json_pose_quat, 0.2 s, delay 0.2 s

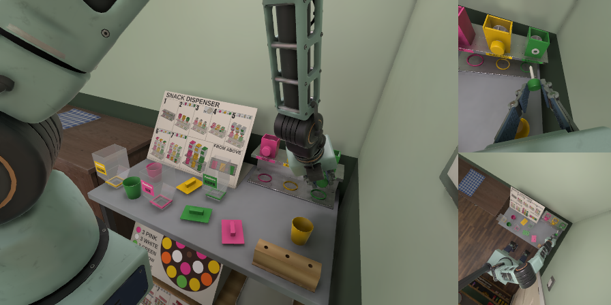R 551 -285 153, 64 -24 -73, 19 -87 45, 30. Base. Camera -33 -270 506, 80 37 -48, 45 -89 5
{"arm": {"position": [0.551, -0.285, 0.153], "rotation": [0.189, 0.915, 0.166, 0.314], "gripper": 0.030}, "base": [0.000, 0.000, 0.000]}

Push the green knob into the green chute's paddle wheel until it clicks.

{"arm": {"position": [0.582, -0.290, 0.152], "rotation": [0.236, 0.893, 0.103, 0.370], "gripper": 0.000}}
